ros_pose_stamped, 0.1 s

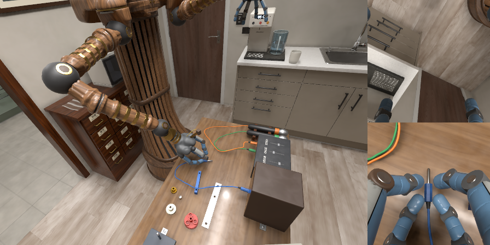R 653 -321 46, 55 39 -74, -2 -88 -47, 26, tips 0 -23 179, 23 0 179, 0 23 179, -23 0 178. L 470 567 527, 0 0 -100, 0 -100 0, 195, tips 0 110 179, 110 0 179, 0 -110 179, -110 0 179. Base. Camera 985 -786 754, -53 56 -63, 77 63 -10
right_pose: {position: {x: 0.6527, y: -0.3210, z: 0.0455}, orientation: {x: -0.930, y: 0.081, z: -0.273, w: 0.231}}
right_gripper: {position: 0.0264}
right_thumb: {thumb_x: 0.0000, thumb_y: -0.0233, thumb_z: 0.1787}
right_index: {index_x: 0.0233, index_y: -0.0002, index_z: 0.1790}
right_middle: {middle_x: -0.0002, middle_y: 0.0227, middle_z: 0.1787}
right_ring: {ring_x: -0.0232, ring_y: -0.0001, ring_z: 0.1785}
left_pose: {position: {x: 0.4702, y: 0.5674, z: 0.5274}, orientation: {x: -1.000, y: 0.000, z: 0.001, w: 0.001}}
left_gripper: {position: 0.1954}
left_thumb: {thumb_x: 0.0000, thumb_y: 0.1098, thumb_z: 0.1788}
left_index: {index_x: 0.1099, index_y: 0.0000, index_z: 0.1788}
left_middle: {middle_x: 0.0000, middle_y: -0.1099, middle_z: 0.1788}
left_ring: {ring_x: -0.1099, ring_y: 0.0000, ring_z: 0.1788}
base: {forward: 0.0000, left: 0.0000, turn_left: 0.000}

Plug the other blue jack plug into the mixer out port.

right_pose: {position: {x: 0.6537, y: -0.3197, z: 0.0325}, orientation: {x: -0.930, y: 0.085, z: -0.273, w: 0.230}}
right_gripper: {position: 0.0272}
right_thumb: {thumb_x: 0.0000, thumb_y: -0.0237, thumb_z: 0.1790}
right_index: {index_x: 0.0239, index_y: -0.0002, index_z: 0.1788}
right_middle: {middle_x: -0.0005, middle_y: 0.0231, middle_z: 0.1787}
right_ring: {ring_x: -0.0235, ring_y: 0.0000, ring_z: 0.1787}
left_pose: {position: {x: 0.4692, y: 0.5671, z: 0.5280}, orientation: {x: -1.000, y: 0.000, z: 0.000, w: 0.000}}
base: {forward: 0.0001, left: 0.0000, turn_left: 0.000}
